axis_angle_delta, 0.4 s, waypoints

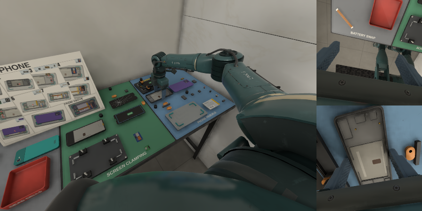R 573 -347 23, -1 -1 -100, -100 -1 1, 75. L 356 326 273, 0 0 -100, 0 -100 0, 110. Base. Head -32 45. Camera 98 -43 481, 60 -37 -71, -53 -85 0

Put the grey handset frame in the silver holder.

right position: -2.3 -0.4 2.5; gripper: 7.1
base: 0.0 0.0 0.0
head: 0.2 0.0
